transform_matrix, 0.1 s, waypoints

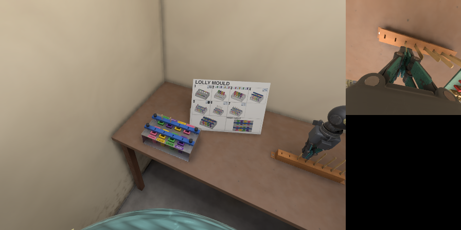R 735 -387 125, 0 0 -100, -10 -99 0, 1. Base. Camera 126 29 779, 66 26 -71, 37 -93 0
matrix: 0.995 -0.103 0.003 0.735 -0.103 -0.995 0.003 -0.387 0.003 -0.003 -1.000 0.125; gripper: 0.001
base: 0.000 0.000 0.000

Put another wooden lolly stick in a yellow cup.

matrix: 0.996 -0.094 0.005 0.734 -0.094 -0.996 0.002 -0.387 0.005 -0.002 -1.000 0.151; gripper: 0.000
